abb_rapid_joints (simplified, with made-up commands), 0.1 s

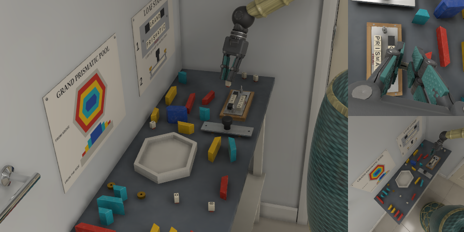R joints 143 39 19 103 -16 -52 86, 715 -259 976, -7 50 -87, 99 17 2, 17. Torso joints 561. Base. Camera -259 1017 1791, 60 -60 -52, -73 -68 -5
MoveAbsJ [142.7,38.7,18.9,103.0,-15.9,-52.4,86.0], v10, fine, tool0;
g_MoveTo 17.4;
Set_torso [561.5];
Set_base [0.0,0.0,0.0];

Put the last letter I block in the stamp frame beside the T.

MoveAbsJ [142.3,41.8,17.9,102.8,-20.0,-59.7,76.2], v400, fine, tool0;
g_MoveTo 13.4;
